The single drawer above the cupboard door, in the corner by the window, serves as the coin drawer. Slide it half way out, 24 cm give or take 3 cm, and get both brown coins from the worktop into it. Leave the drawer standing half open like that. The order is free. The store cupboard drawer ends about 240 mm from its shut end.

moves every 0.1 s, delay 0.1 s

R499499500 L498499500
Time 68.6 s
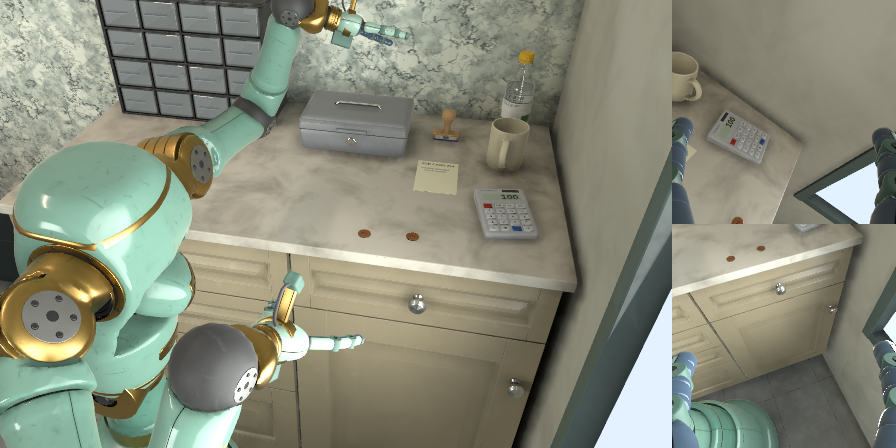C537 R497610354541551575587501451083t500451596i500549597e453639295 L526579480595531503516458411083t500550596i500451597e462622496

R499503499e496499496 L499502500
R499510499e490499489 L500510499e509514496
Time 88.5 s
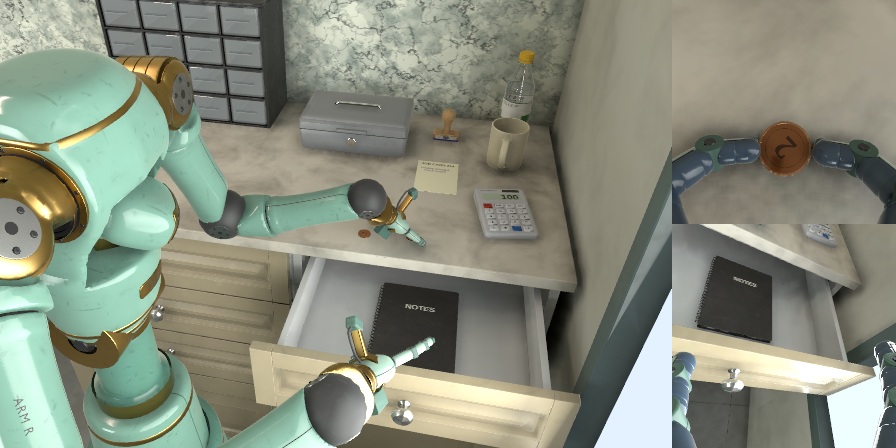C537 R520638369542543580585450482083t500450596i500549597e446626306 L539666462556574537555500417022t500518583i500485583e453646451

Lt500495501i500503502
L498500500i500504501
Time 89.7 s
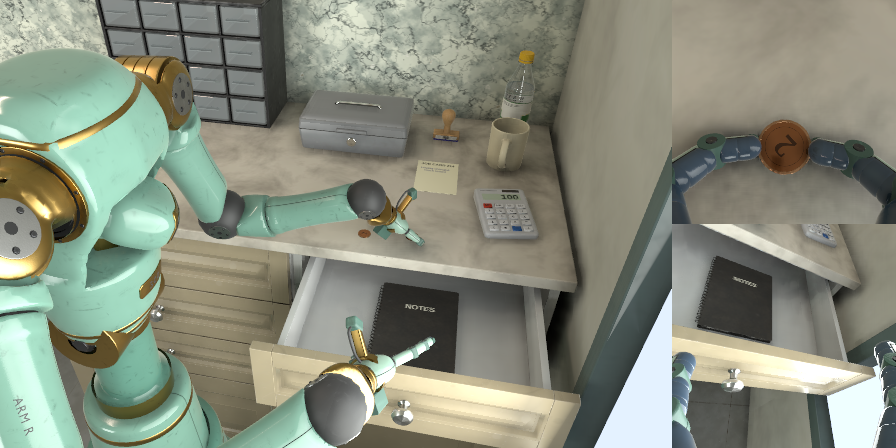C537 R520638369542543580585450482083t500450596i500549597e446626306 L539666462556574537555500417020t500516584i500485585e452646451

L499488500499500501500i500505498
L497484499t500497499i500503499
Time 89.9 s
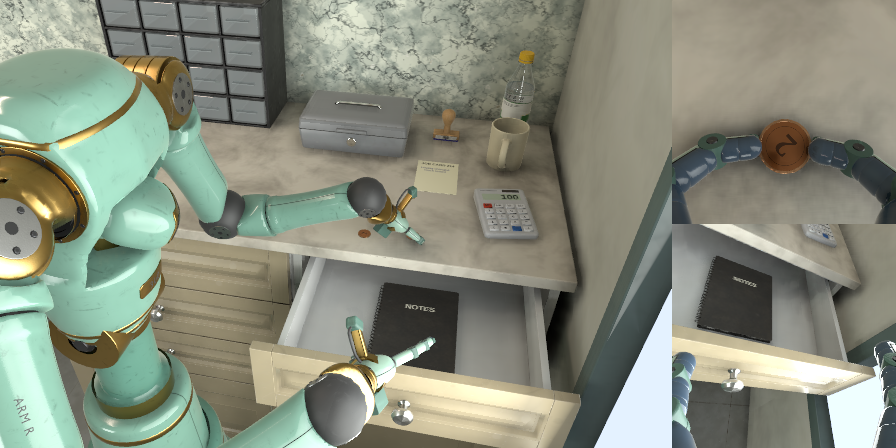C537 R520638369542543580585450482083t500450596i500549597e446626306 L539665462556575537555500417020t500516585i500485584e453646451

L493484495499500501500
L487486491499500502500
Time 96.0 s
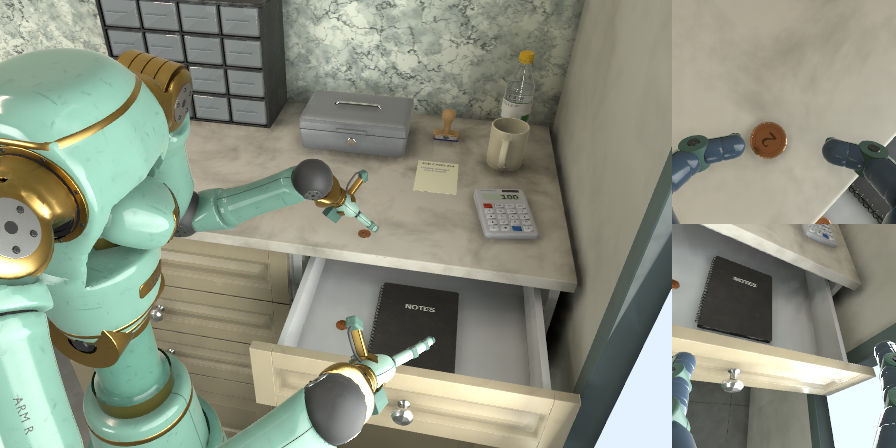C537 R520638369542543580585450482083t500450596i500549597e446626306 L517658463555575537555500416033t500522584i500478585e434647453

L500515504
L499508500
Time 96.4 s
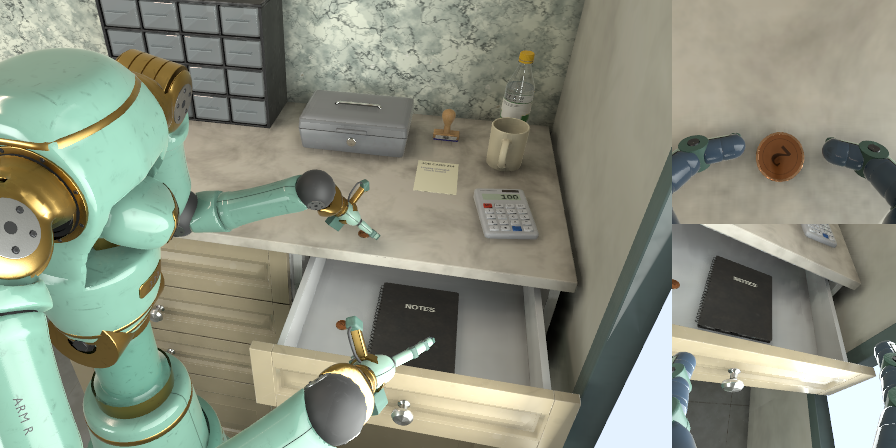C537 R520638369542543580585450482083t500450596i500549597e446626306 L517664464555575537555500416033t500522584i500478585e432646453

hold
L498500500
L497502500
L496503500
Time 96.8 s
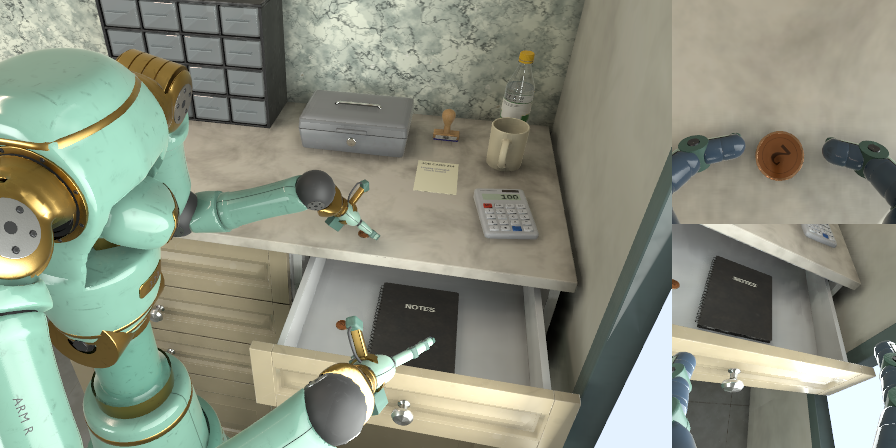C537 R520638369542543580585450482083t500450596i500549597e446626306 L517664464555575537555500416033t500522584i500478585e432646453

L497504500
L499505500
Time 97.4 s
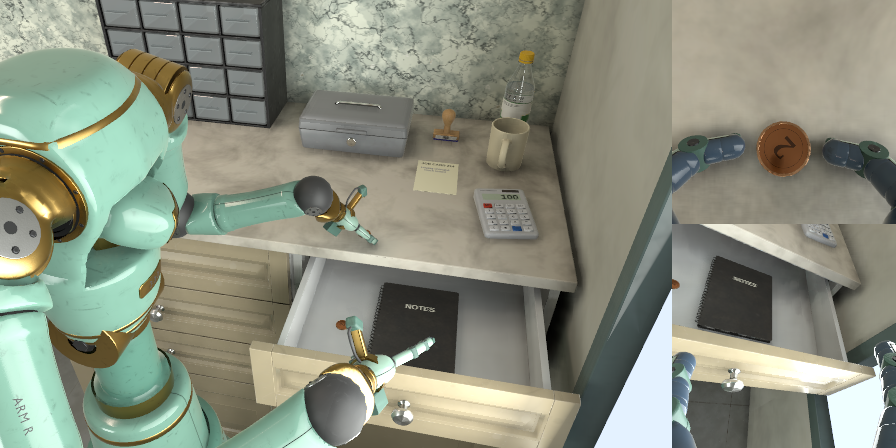C537 R520638369542543580585450482083t500450596i500549597e446626306 L517667464556574537555500416033t500522584i500478584e431646452

hold
hold
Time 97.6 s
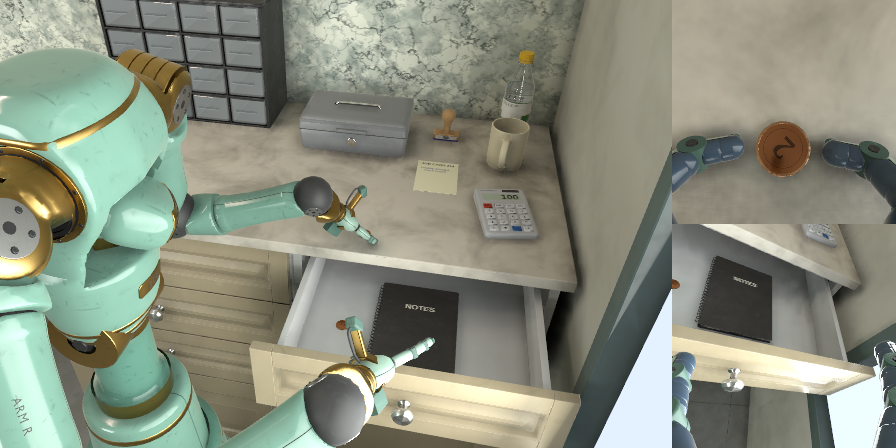C537 R520638368542543580585450482083t500450596i500549597e446626306 L516666464556575537555500417033t500522584i500478584e431647452

hold
hold
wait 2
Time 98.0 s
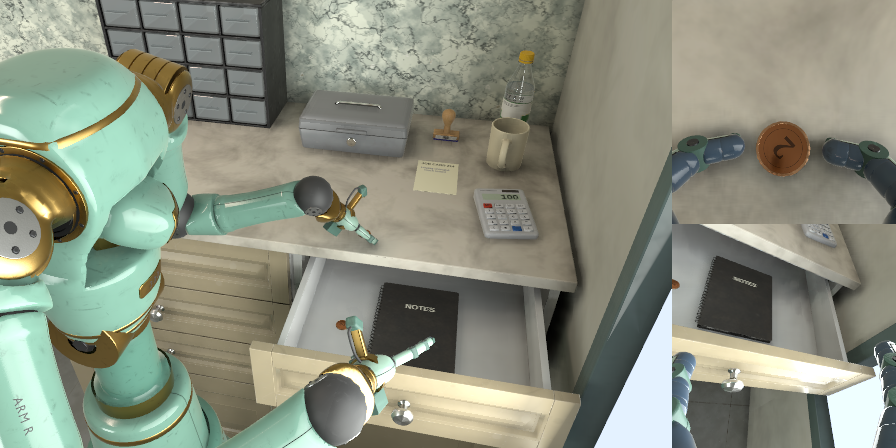C537 R520638369542543580585450482083t500450596i500549597e446626306 L517666464556574537555500416033t500522584i500478585e431647452

L499500500t500494500i500505500
hold
Li500505500
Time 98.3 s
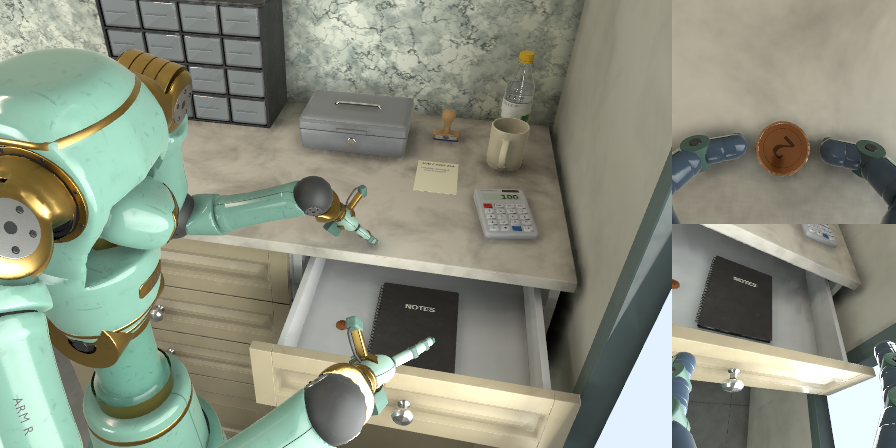C537 R520638369542543580585450482083t500450596i500549597e446626306 L517666464556574537555500416028t500519584i500480585e431647452

Li500505500
Li500505500
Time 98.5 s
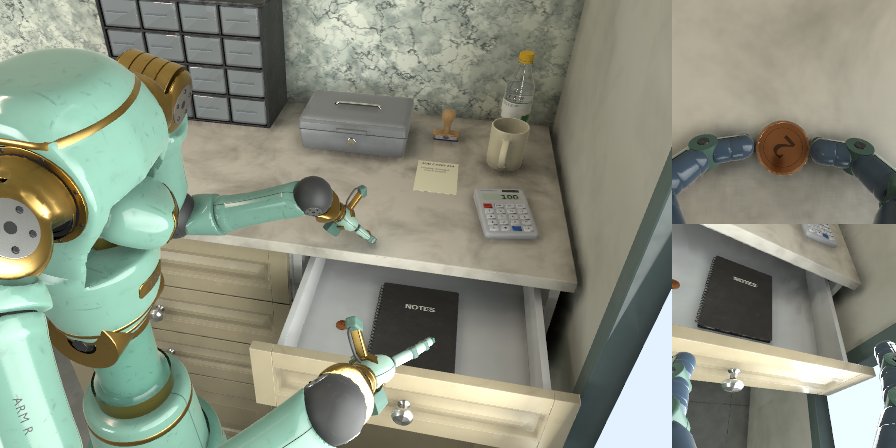C537 R520638369542543580585450482083t500450596i500549597e446626306 L516666464556574537555500416023t500516584i500482584e431647452

L499500501t500499500i500505500
Li500501500
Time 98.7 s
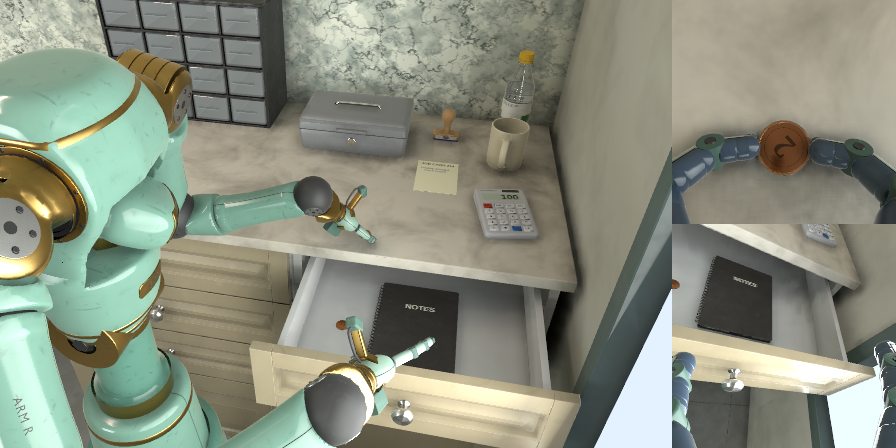C537 R520638369542543580585450482083t500450596i500549597e446626306 L516666464556574537555500416020t500516584i500485585e431647452

Li500503499
Lt500498498i500506497
hold
L499500500t500497499i500506498
Lt500498500i500504499
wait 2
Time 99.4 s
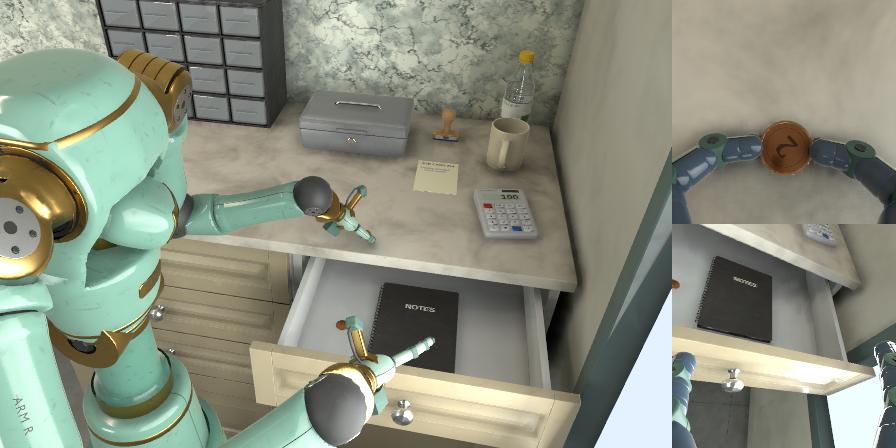C537 R520638369542543580585450482083t500450596i500549597e446626306 L516666464556574537555500416020t500517584i500486585e430647452

L499497500t500497499i500505498
L499494500i500506498
L499489500499500501500i500505498
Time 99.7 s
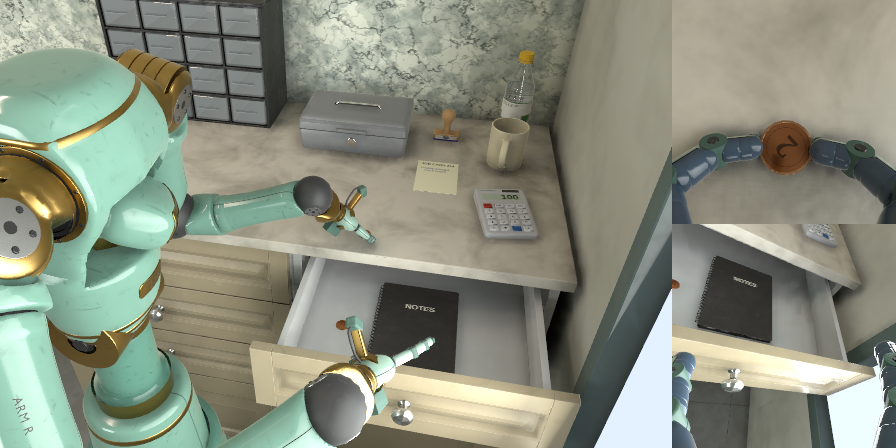C537 R520638369542543580585450482083t500450596i500549597e446626306 L516666464556575537555500416020t500517584i500486585e430647452

L499485498i500504499
L497484493499500501500
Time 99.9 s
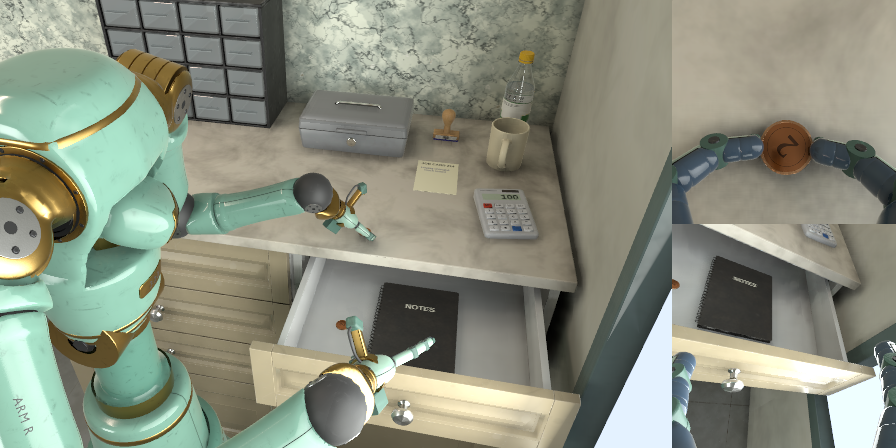C537 R520638369542543580585450482083t500450596i500549597e446626306 L516664464555575536555500416020t500517584i500486585e431647452

L494486485499500502500
L489490472498500503500i500504498e501503489
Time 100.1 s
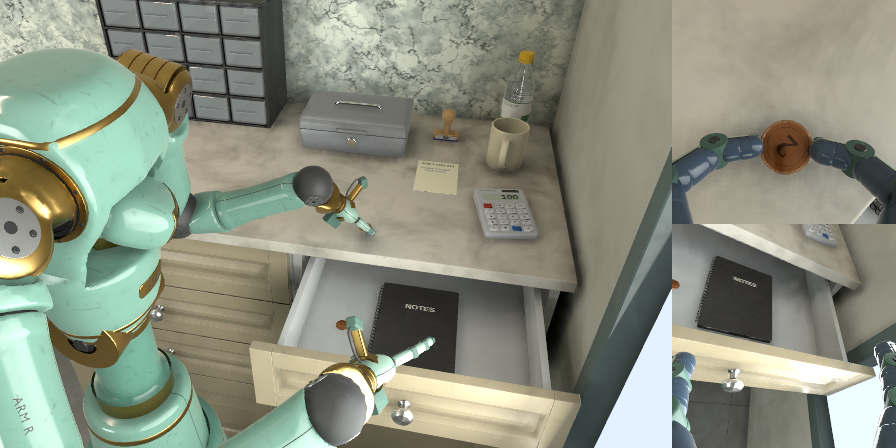C537 R520638369542543580585450482083t500450596i500549597e446626306 L516661463555576536555500416020t500516584i500486585e432647452

L485494461498500503500e499504483
L483496455498500504500e497505476
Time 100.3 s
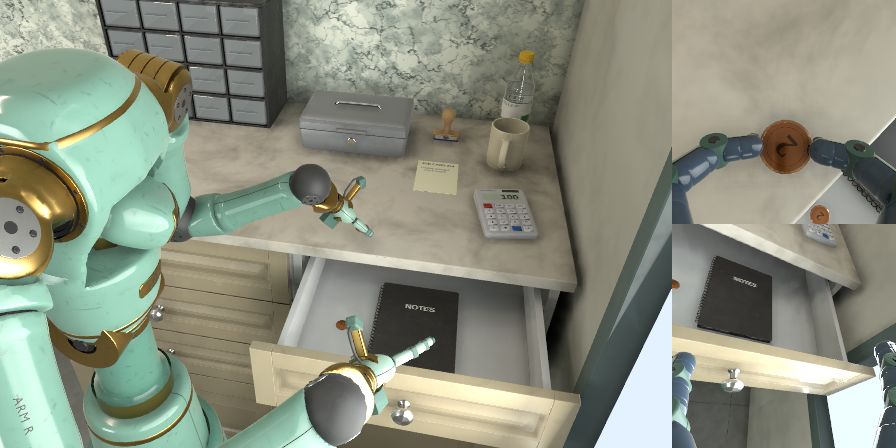C537 R520638369542543580585450482083t500450596i500549597e446626306 L514659457553577535555500416020t500516584i500486585e432647449

L483499453497500504500e497504473
L484509455497500504500e494502474
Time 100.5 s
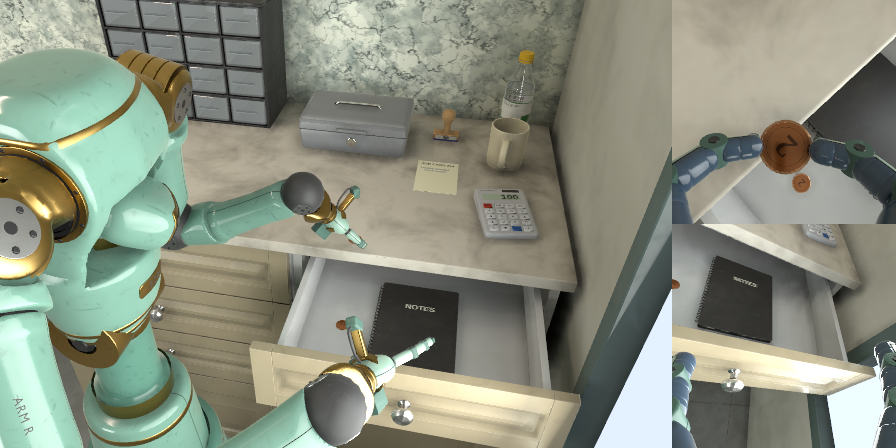C537 R520638369542543580585450482083t500450596i500549597e446626306 L510658447551579534555500416020t500516584i500486585e432648444

L485521460497500505500e490501478
L489534472497500505500e489499486
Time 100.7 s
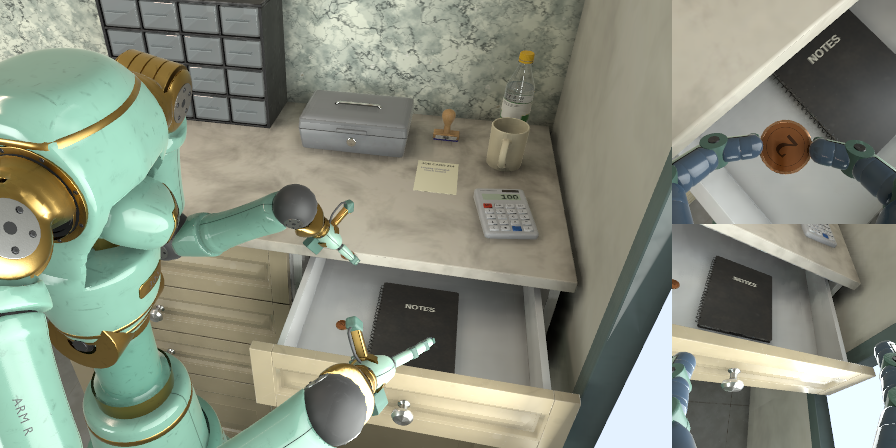C537 R520638368542543580585450482083t500450596i500549597e446626306 L507660437548582532555500416020t500516584i500486585e430649439

L494544485497500504500e491499493
L497549494497500504500e494499498
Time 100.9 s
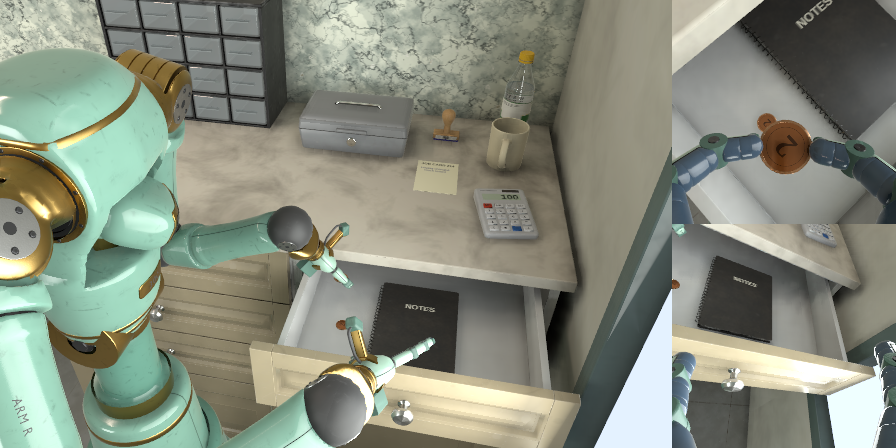C537 R520638368542543580585450482083t500450596i500549597e446626306 L504669429544585530555501416020t500516584i500486585e426649435

L499549499497500504500e499500501
L499544501497500503500e502500501
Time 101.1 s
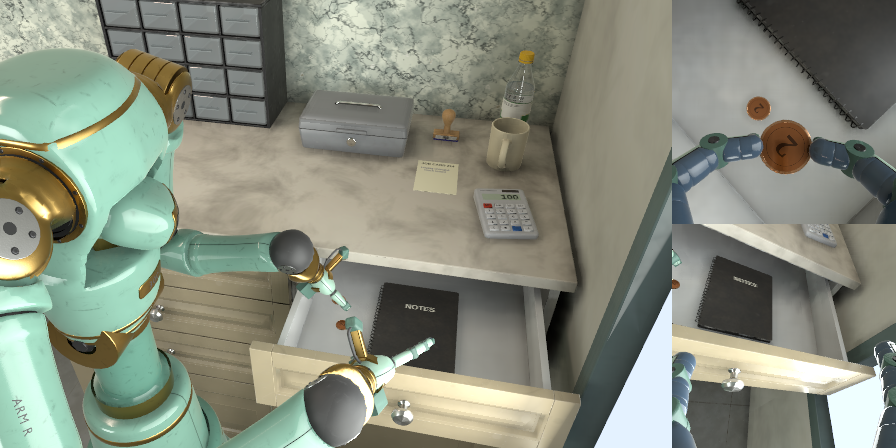C537 R520638368542543580585450482083t500450596i500549597e446626306 L504678429542586528555501416020t500516584i500486585e426649435

L499537501498500502500e504501501
L499530500
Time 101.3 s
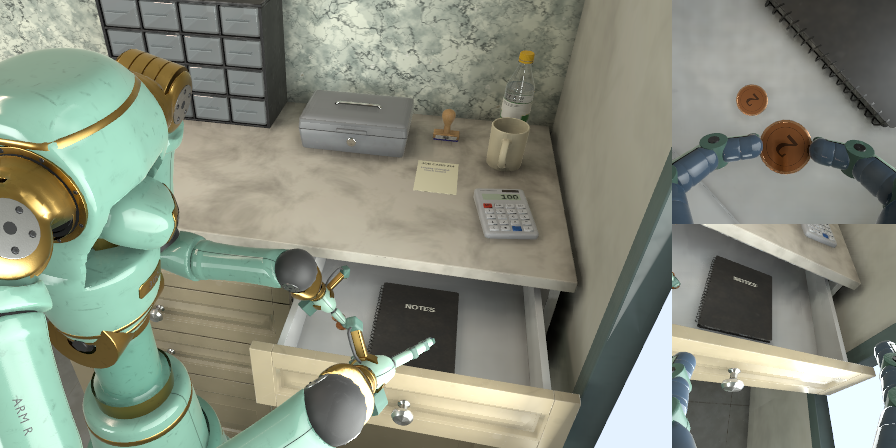C537 R520638368542543580585450482083t500450596i500549597e446626306 L504688429540588527555500416020t500516584i500486585e426649435

L500524501
L500518501
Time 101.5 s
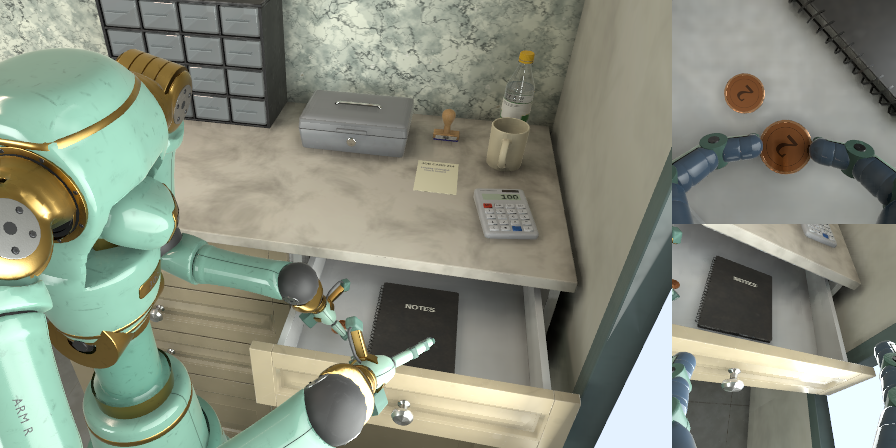C537 R520638368542543580585450482083t500450596i500549597e446626306 L504696428539588526555500416020t500516584i500486585e427649435

L499512501t500498499
Lt500499500i500501500
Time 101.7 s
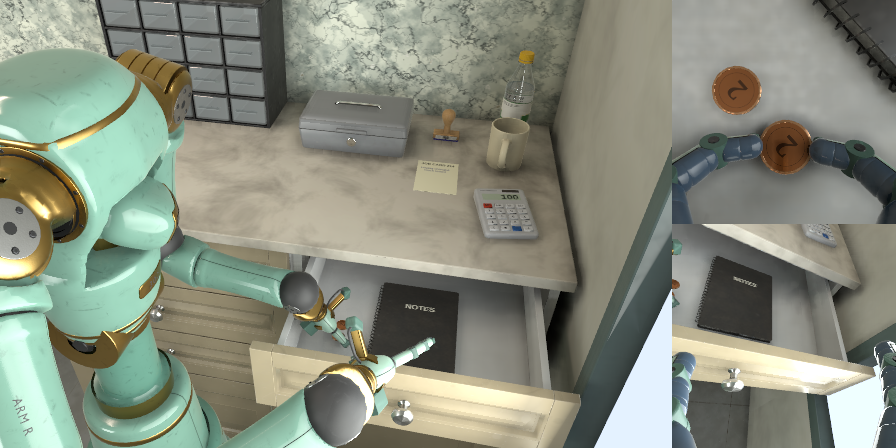C537 R520638368542543580585450482083t500450596i500549597e446626306 L504699429539588526555500416020t500516584i500486585e428649435

L499501500t500501500i500499500
Lt500503500i500496500
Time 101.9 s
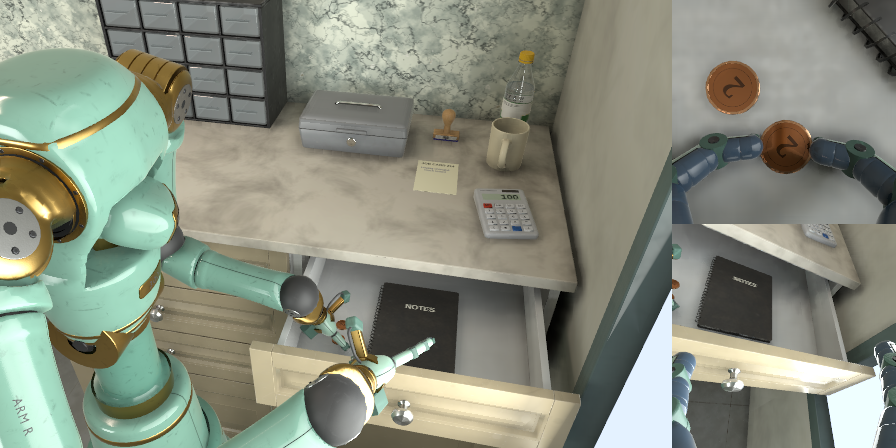C537 R520638368542543580585450482083t500450596i500549597e446626306 L504700429539588526555500416020t500517584i500486585e428649435

Lt500506501i500495500
Lt500505501
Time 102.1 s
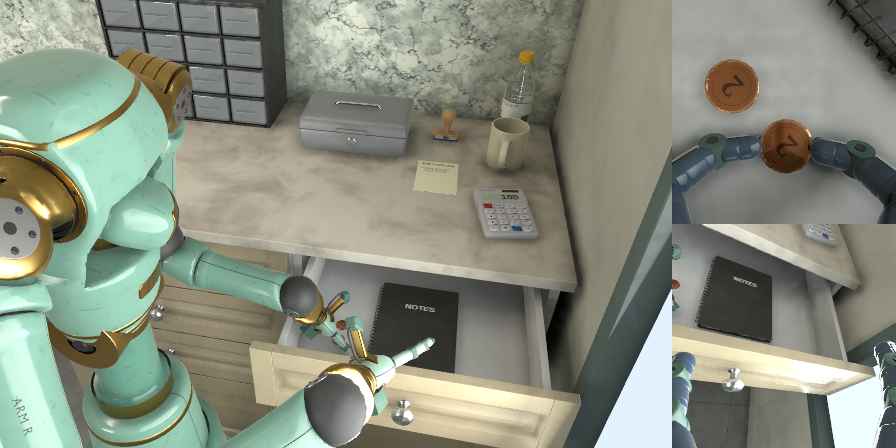C537 R520638368542543580585450482083t500450596i500549597e446626306 L504700428539588526555500416021t500517584i500485585e428649435

Li500496501
Lt500503501
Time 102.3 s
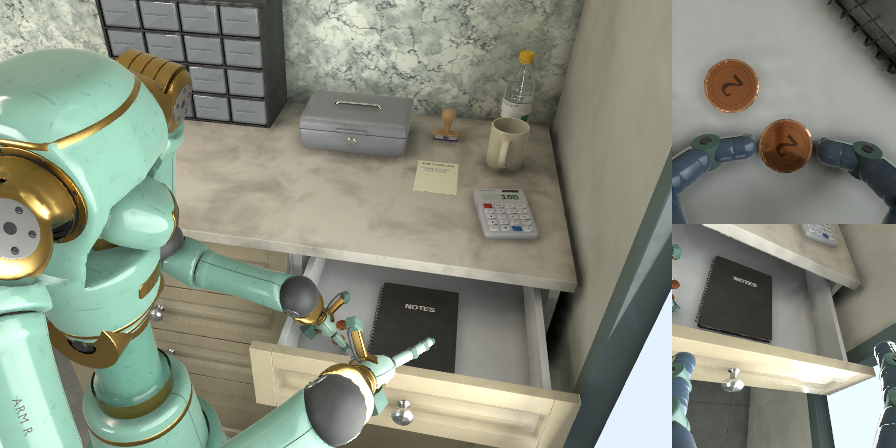C537 R520638368542543580585450482083t500450596i500549597e446626306 L504700428539588526555500416028t500520584i500482585e428649435

Lt500503500i500497501
hold
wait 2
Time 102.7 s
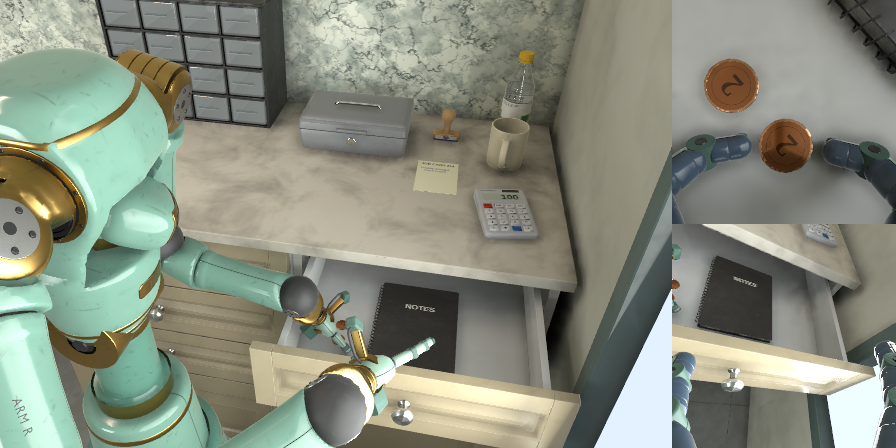C537 R520638368542543580585450482083t500450596i500549597e446626306 L504700428539588526555500416031t500523584i500481585e428649435

L499491501t500505500i500491500
L500479501i500490500
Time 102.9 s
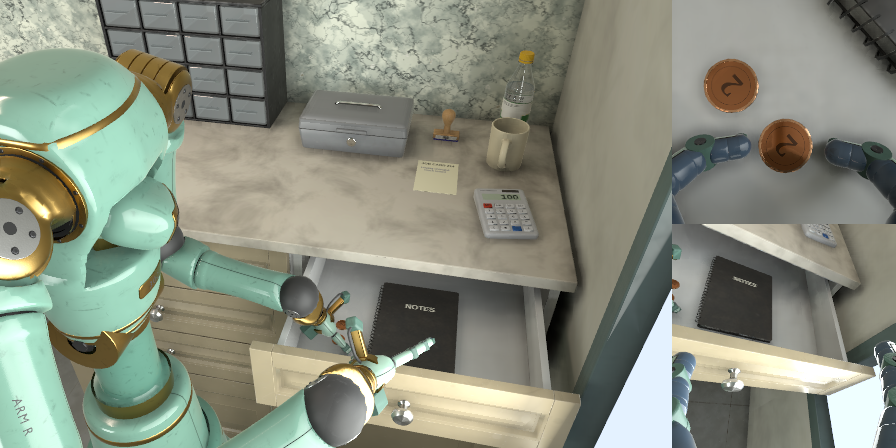C537 R520638368542543580585450482083t500450596i500549597e446626306 L504699428539588526555500416035t500524584i500478585e427649435

L502464501500500499500t500509504i500483507e499500503
L505453501501501497500t500515511i500476511e502500503
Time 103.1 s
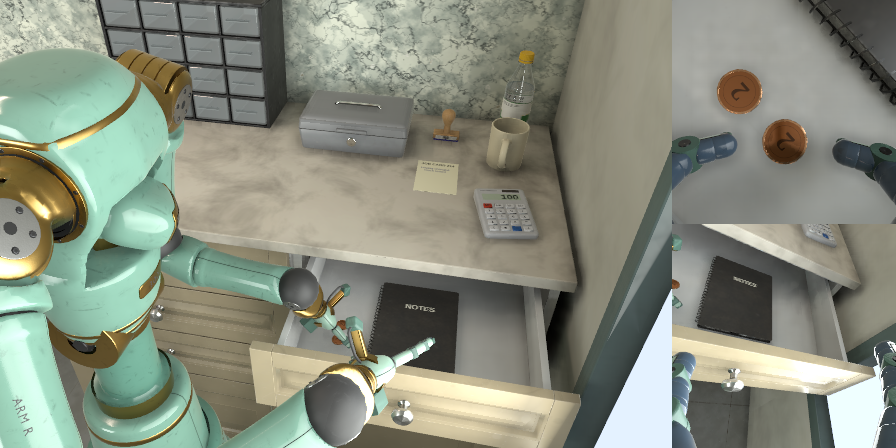C537 R520638368542543580585450482083t500450596i500549597e446626306 L504694428539588526555500416044t500527584i500473585e427649434

L511449500503502495500t500519512i500483510e508501501
L516448500504503494500t500515507i500489504e515502499
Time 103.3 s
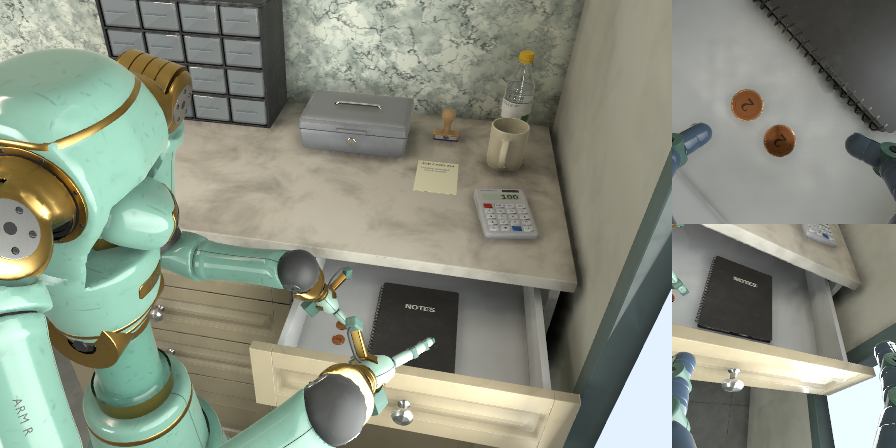C537 R520638368542543580585450482083t500450596i500549597e446626306 L507681428543586527554500416077t500541595i500453595e428649435

L517448500504503493500e519502498
L517449500504503492500t500503500i500499501e523502498
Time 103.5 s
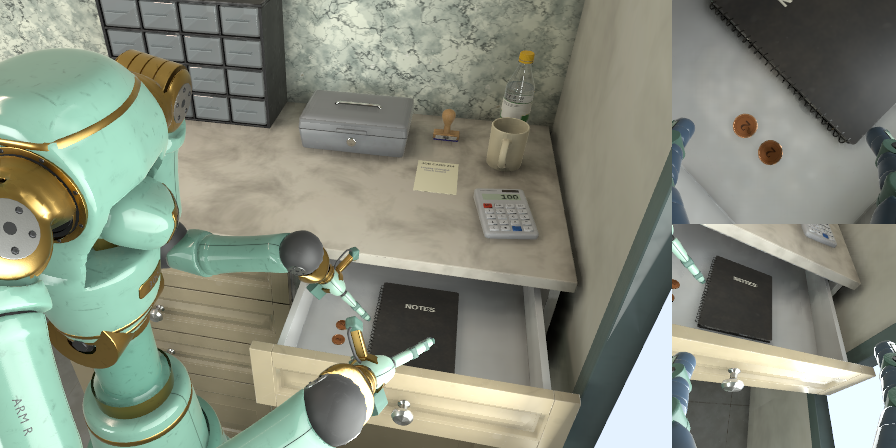C537 R520638368542543580585450482083t500450596i500549597e446626306 L511669428548583529552500414083t500548597i500450596e432649435

L517449500505503492500e527501498
L516451500505502493500e529500497
